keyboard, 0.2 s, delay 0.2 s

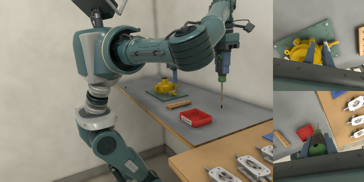R 286 150 652, -1 100 -2, 15 -2 -99, 32. L 203 284 1089, 1 100 -1, -25 -1 -97, 20. Base. Camera 380, -3 29 96, 99 11 0

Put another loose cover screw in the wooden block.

R> x32 L> f7 w1 j1
